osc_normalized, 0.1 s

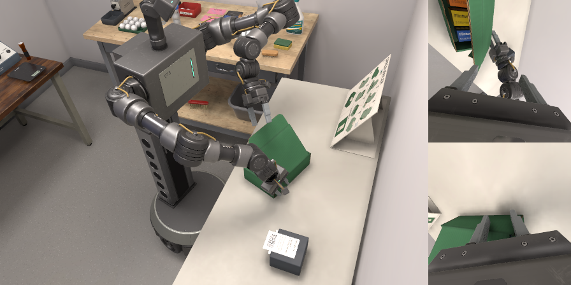R 650 -39 53, 16 40 -90, -12 -90 -42, 45. L 511 25 307, 56 -42 -72, 74 -14 65, 90. Base. Camera 1085 -848 1292, -48 50 -72, 79 61 -11

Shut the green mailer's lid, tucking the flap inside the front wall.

[0.000, 0.000, 0.000, 0.000, 0.000, 0.000, 0.19, -0.003, -0.010, -0.003, 0.000, 0.000, 0.000, -0.64, 0.000, 0.000, 0.000]
